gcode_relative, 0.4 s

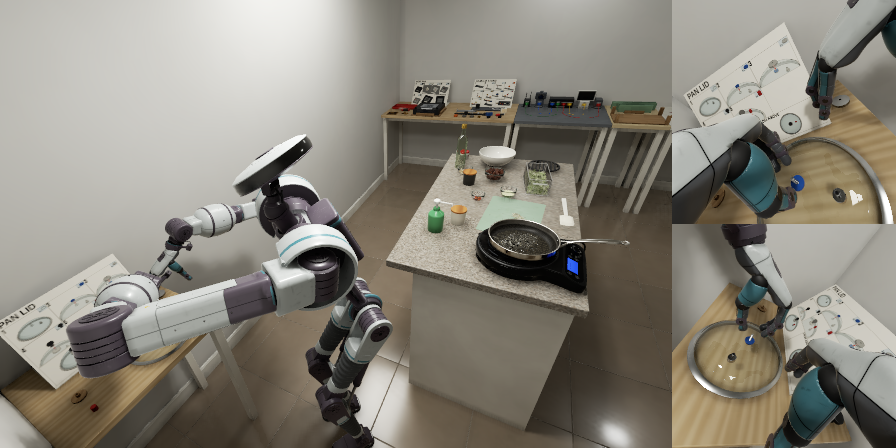R 599 -354 957, -1 0 -100, 94 35 -1, 119, tips 21 -14 152, 30 130 154, 6 130 154. L 677 -191 945, 0 0 -100, -85 53 0, 34, tips 21 -31 153, 33 -85 155, 9 -85 154. Base. Camera 162 872 1861, -21 -82 -54, -95 31 -10

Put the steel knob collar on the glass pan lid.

T2 G91 G1 X-0.3 Y0.0 Z1.3 A0.0 B0.0 C0.0 S34.5
